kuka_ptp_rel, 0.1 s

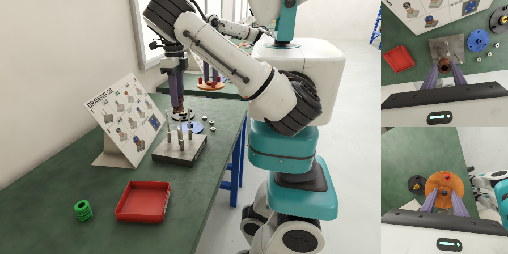R joints 112 76 -89 120 -73 106 -10, 349 -342 1060, 0 0 -100, -83 56 0, 44. L joints 128 4 -109 87 129 -79 69, 406 -34 1075, 0 0 -100, -7 -100 0, 39. Torso joints 368. Base. Camera 111 724 1394, 28 -84 -47, -96 -29 -5

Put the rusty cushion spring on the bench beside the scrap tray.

R: PTP_REL {A1 0.04, A2 0.03, A3 0.03, A4 -0.03, A5 0.04, A6 0.06, A7 -0.05}
R: GRIP(33.7)
L: PTP_REL {A1 1.22, A2 3.74, A3 -0.29, A4 4.74, A5 -0.26, A6 0.54, A7 0.62}
L: GRIP(0.0)
